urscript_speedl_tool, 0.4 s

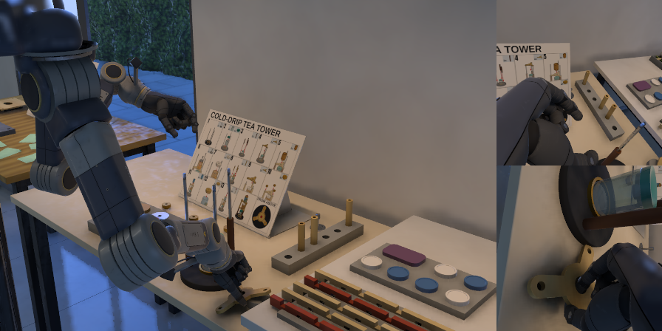R -30 745 1164, 49 87 -6, -13 14 98, 5, tips 15 32 124, 16 60 125, 7 44 69, -10 40 61, -21 40 55. L -172 449 1479, 43 64 -63, -82 0 -57, 26, tips 15 -19 124, 15 -75 125, 6 -43 74, -10 -40 66, -22 -39 59. Base. Camera 772, -1 35 94, 100 2 0

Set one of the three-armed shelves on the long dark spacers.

speedl(in_tool([-0.003, -0.002, -0.005, 0.00, 0.00, 0.00]), a=5) # right
rq_move(255) # right
set_thumb([0.000, 0.000, 0.000]) # right
set_index([0.000, 0.000, 0.000]) # right
set_middle([0.000, 0.001, -0.011]) # right
set_ring([0.000, 0.003, -0.010]) # right
set_little([-0.002, 0.002, -0.010]) # right
speedl(in_tool([0.000, 0.000, 0.000, 0.00, 0.00, 0.00]), a=5) # left
rq_move(188) # left
set_thumb([0.000, 0.000, 0.000]) # left
set_index([0.000, 0.000, 0.000]) # left
set_middle([0.000, 0.000, 0.000]) # left
set_ring([0.000, 0.000, 0.000]) # left
set_little([0.000, 0.000, 0.000]) # left
set_base([0.000, 0.000, 0.000])
